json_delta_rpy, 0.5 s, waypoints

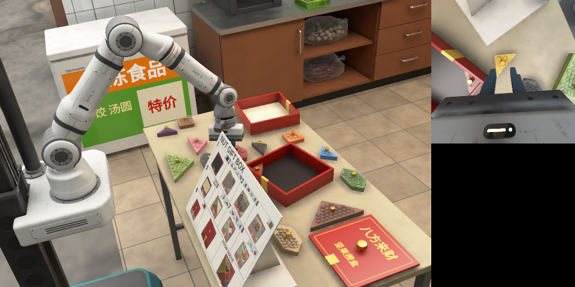R 572 -44 103, -9 -19 -98, -90 44 0, 27. Base. Camera 270 -1252 983, 18 82 -55, 96 -27 -9

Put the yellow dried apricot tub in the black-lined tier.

{"arm": {"position": {"x": -2.8, "y": -11.3, "z": -60.8}, "rotation": {"roll": 0.5, "pitch": 0.2, "yaw": 0.0}}, "base": {"forward": -0.1, "left": 0.0, "turn_left": 0.0}}
